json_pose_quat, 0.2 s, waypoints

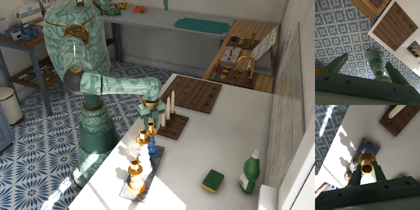R 385 -517 191, 0 0 -100, 91 41 0, 33. L 482 307 493, 1 0 -100, 0 -100 0, 110. Base. Camera 391 -1401 945, 2 81 -59, 100 -2 1
{"right": {"position": [0.385, -0.517, 0.191], "rotation": [0.002, -0.543, -0.840, 0.001], "gripper": 0.033}, "left": {"position": [0.482, 0.307, 0.493], "rotation": [0.002, 1.000, 0.002, 0.007], "gripper": 0.110}, "base": [0.000, 0.000, 0.000]}

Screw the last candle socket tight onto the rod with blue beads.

{"right": {"position": [0.386, -0.516, 0.190], "rotation": [0.002, -0.724, -0.690, 0.001], "gripper": 0.025}}
